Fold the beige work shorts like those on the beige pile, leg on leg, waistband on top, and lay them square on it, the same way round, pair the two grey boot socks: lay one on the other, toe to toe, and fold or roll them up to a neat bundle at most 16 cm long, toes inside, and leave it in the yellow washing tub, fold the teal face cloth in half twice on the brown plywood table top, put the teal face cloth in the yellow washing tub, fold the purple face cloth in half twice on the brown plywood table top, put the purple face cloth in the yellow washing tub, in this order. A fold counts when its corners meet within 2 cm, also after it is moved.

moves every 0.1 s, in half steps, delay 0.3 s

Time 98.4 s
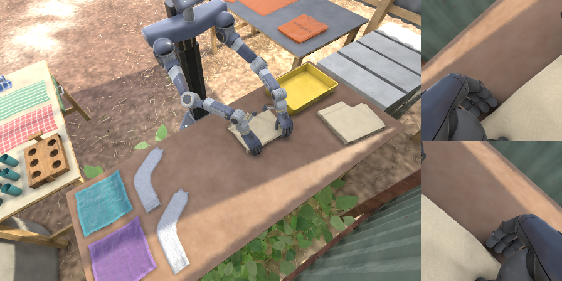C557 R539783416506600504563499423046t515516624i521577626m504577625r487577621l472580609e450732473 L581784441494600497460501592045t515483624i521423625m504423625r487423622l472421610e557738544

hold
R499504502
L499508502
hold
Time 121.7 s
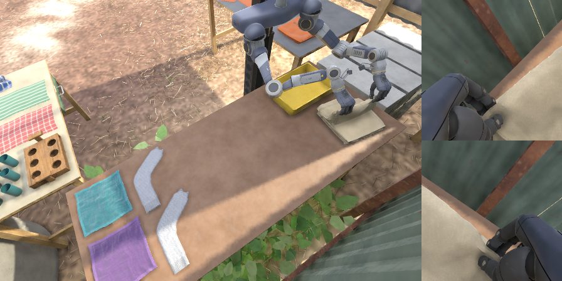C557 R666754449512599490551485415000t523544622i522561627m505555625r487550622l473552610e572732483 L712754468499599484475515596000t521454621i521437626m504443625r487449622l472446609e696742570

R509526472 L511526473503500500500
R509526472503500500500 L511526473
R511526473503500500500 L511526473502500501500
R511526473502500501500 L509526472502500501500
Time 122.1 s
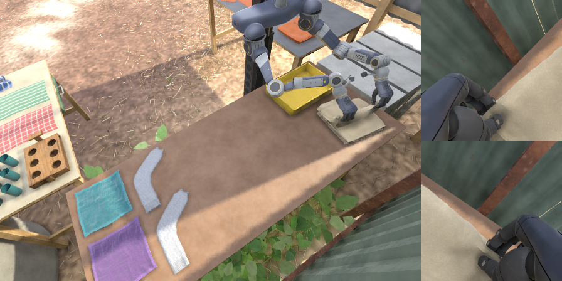C557 R669760442511599491551487415000t523544622i522561627m505555625r487550622l473552610e574732484 L715760461499599486475513596000t521454621i521437626m504443625r487449622l472446609e694740565

R509526475502500501500 L508526473502500501500
R508528473503500500500 L509526475503500500500
R508526476503500500500 L508524476503498500500
R506524479502502501500 L506524479502498501500
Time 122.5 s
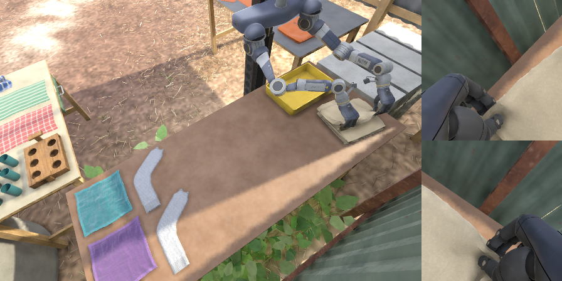C557 R672767436510599493551489415000t523543622i522560627m505555625r487550622l473552610e578732485 L718767455497599488475511596000t521454621i521437626m504443625r487449622l472446609e692737559

R507518485 L505520484502500501500
R504514488501500498500 L504516488
R500510493 L503508492
R498506496500500500500 L500504497
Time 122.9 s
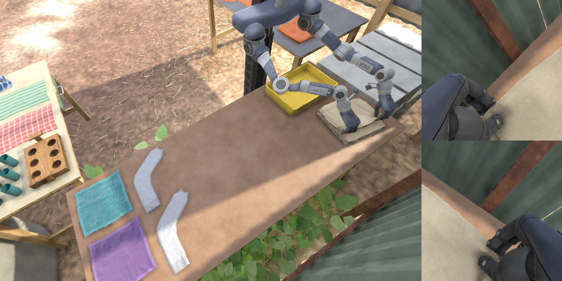C557 R674772432509599495551491414000t523543622i522560627m505555625r487550622l473552610e581730487 L720772450496599490475509596000t521454621i521437626m504443625r487449622l472446609e690734554

L497500500500500500500
hold
hold
L499498502
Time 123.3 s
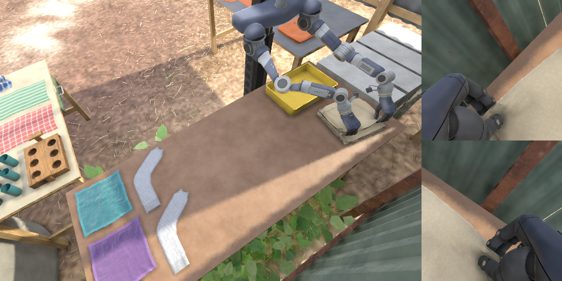C557 R674774430509599496551492414000t523543622i522560627m505555625r487550622l473552610e584730487 L720774448496599490475508596000t521454621i521437626m504443625r487449622l472446609e688732551

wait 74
R496492505 L495492506
R495484509 L494484511
R492472517498500499500e489494489 L493474520498500499500
R490462523496500499500 L489462527497500498500e521512529
R484448531494502498500 L486450535495500496500
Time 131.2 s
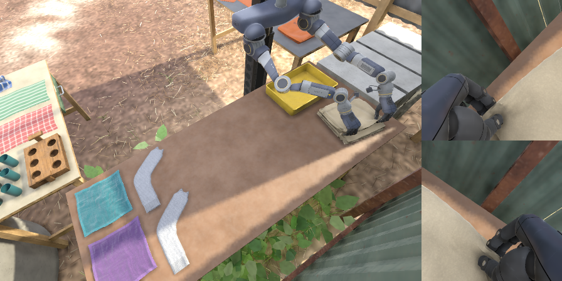C557 R674773430509599496551492414000t523543622i522560627m505555625r487550622l473552610e583730487 L720773449496599490475508596000t521454621i521437626m504443625r487449622l472446609e689732552

R482440539494502498500 L484442541494500498500
R481440544494500498500 L482440547496500499500
R480442545 L481440548496500499500
R479444547497500498500 L478444549494500498500
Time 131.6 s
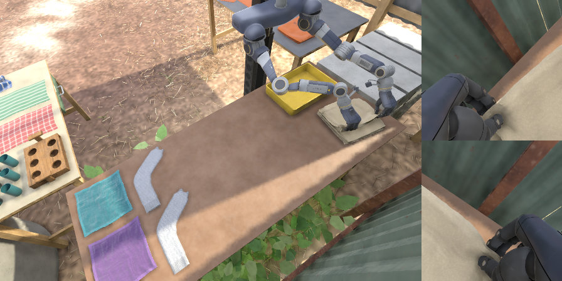C557 R672764436511599492550488414000t523543622i522560627m505555625r487550622l473552610e577730484 L718764455498599487475512596000t521454621i521437626m504443625r487449622l472446609e694736560

R477442550495500496500 L477444550494500498500
R475444552494500498500e485490491 L477444553496500499500
R476446555496500499500 L477444553497500498500
R477448553496500499500 L476446555497500498500e514500528
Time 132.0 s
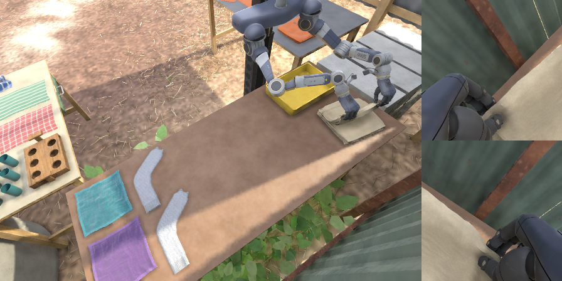C557 R669753444512599489550484415000t523543622i522560627m505555625r487550622l473552610e574730483 L715753463500599483475516595000t521454621i521437626m504443625r487449622l472446609e696739567

R475448552496500499500 L476448555496500499500e514498528
R475446552496500499500 L475446552496502499500
R476446555 L475446552
R476448555498500499500 L476446555498500499500
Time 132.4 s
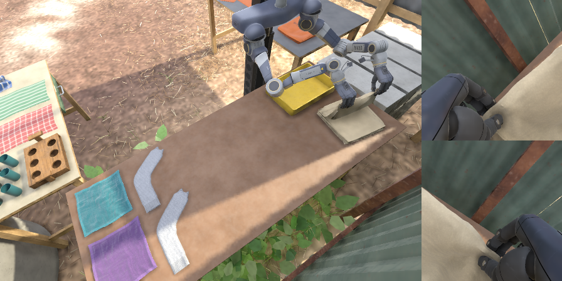C557 R664740457514598484550479416000t523544622i522561627m505555625r487550622l473552610e571728481 L710740476502598479475520595000t521454621i521437626m504443625r487449622l472446609e699741576

R477448553 L476448555
R477450553498500499500e511472496 L477450553498500499500
R477452553 L477450550
R477458546 L477458546
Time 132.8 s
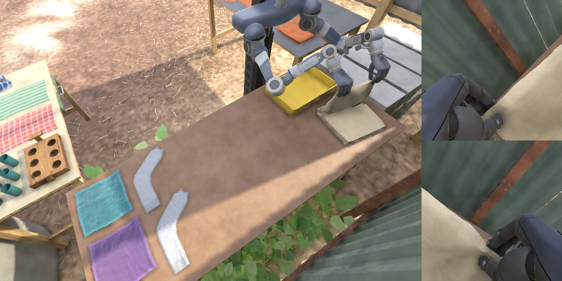C557 R659730467515597482549477416000t523544622i522561627m505555625r487550622l473552610e572725480 L705730486502597477476523594000t521454621i521437626m504443625r487449622l472446609e701740579

R482466537500500500500 L482466537500500500500
R486478525 L488476526
R491484515 L492484517
L495492506500500500500
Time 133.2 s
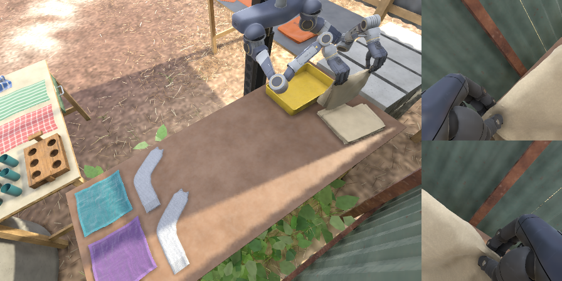C557 R655720478516597481549476416000t523544622i522561627m505555625r487550622l473552610e575720480 L701720497503597476476524594000t521454621i521437626m504443625r487449622l472446609e703737582

hold
hold
hold
hold
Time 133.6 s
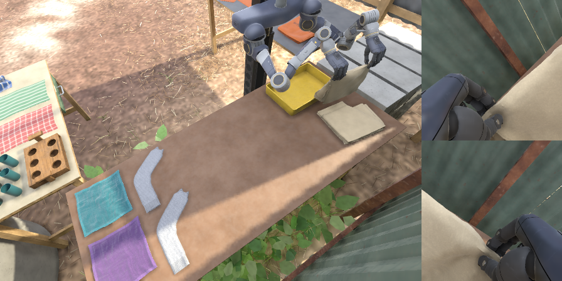C557 R653717481516597481549476416000t523544622i522561627m505555625r487550622l473552610e577718480 L699717501503597476475524594000t521454621i521437626m504443625r487449622l472446609e704736582

hold
hold
hold
R496502502 L496500502e502500507
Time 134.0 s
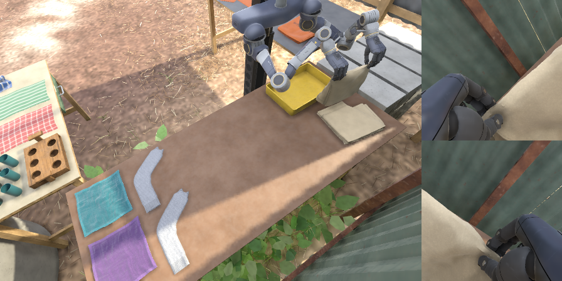C557 R653717481516597481549476416000t523544622i522561627m505555625r487550622l473552610e577718480 L699717501503597476475524594000t521454621i521437626m504443625r487449622l472446609e704736582

R496506502 L496504502
R499510502 L499512502
R497516500 L497518500
R497524500500500500500 L498524499
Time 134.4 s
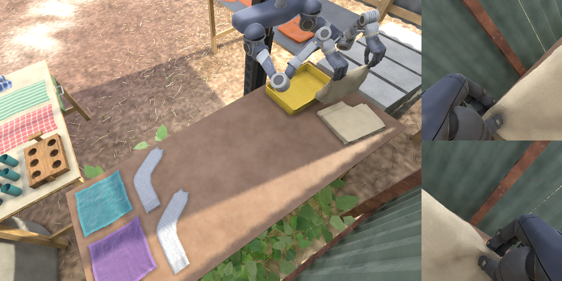C557 R653718481515597481549476416000t523544622i522561627m505555625r487550622l473552610e576719480 L699717501503597476475524594000t521454621i521437626m504443625r487449622l472446609e704736583

R498532499 L498530499502500501500
R498536499502500501500 L500534497
R498536496e487518500 L500536493
R502536491503500500500 L503538490502500501500
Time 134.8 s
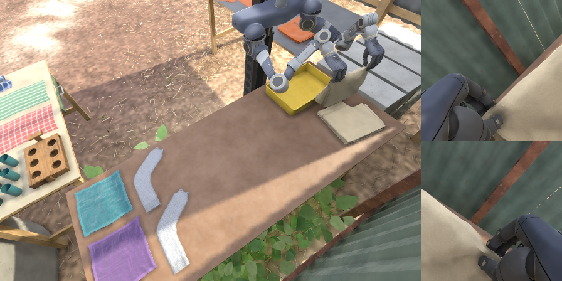C557 R653721481515597481550476416000t523544622i522561627m505555625r487550622l473552610e575721480 L700721500503597476475524594000t521454621i521437626m504443625r487449622l472446609e703739584

R504536485 L504536485
R506534479502500501500 L505534481503500500500
R507532478502500501500 L506532479
R507530475 L508528476
